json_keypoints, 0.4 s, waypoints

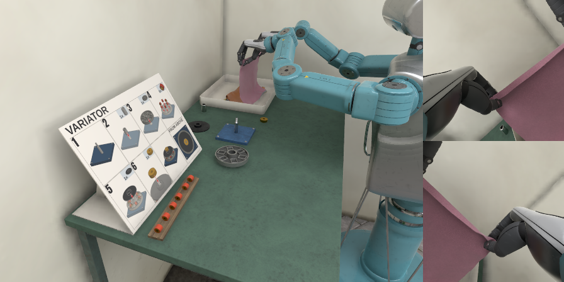R 799 -161 206, 49 14 -86, 83 21 51, 0, tips 16 33 124, 18 46 124, 5 45 125. L 750 34 208, 50 13 -86, -83 -21 -51, 0, tips 14 -36 124, 18 -48 125, 4 -44 124. Base. Camera -22 1084 565, 58 -64 -50, -74 -67 0
{"right": {"points": [739.6, -177.2, 309.2, 790.5, -162.9, 201.0, 807.2, -158.6, 211.3], "thumb": [15.8, 33.0, 123.6], "index": [17.9, 46.1, 123.9], "middle": [4.6, 45.0, 124.7]}, "left": {"points": [690.2, 17.9, 310.8, 741.3, 31.7, 202.6, 757.9, 35.9, 212.9], "thumb": [14.2, -35.8, 123.6], "index": [18.4, -47.6, 124.6], "middle": [4.0, -43.7, 124.3]}, "base": [0.0, 0.0, 0.000]}

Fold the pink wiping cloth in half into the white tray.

{"right": {"points": [754.1, -174.0, 285.6, 810.6, -158.6, 180.4, 826.7, -154.6, 191.5], "thumb": [16.9, 46.4, 119.3], "index": [19.3, 36.5, 119.9], "middle": [4.3, 40.8, 122.8]}, "left": {"points": [704.8, 21.5, 286.5, 760.7, 36.6, 180.9, 777.1, 40.8, 192.1], "thumb": [16.9, -49.1, 119.2], "index": [20.1, -36.7, 119.8], "middle": [4.5, -40.8, 122.6]}}
